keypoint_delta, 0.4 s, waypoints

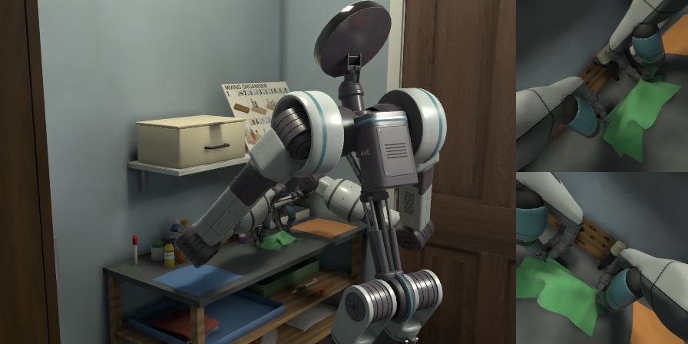R 110 683 2319, 0 100 2, -80 -1 59, 0, tips 22 50 151, 30 69 153, 6 70 153. L 10 682 2203, -1 100 0, 49 1 -87, 0, tips 22 -52 152, 30 -70 154, 6 -66 153. Base. Camera 718, 0 19 98, 100 0 0

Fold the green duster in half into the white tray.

R515466476491500510491498510t500506498i500495498m500498499 L516466477490500507490498507t500492497i500508497m500501499 B500500500
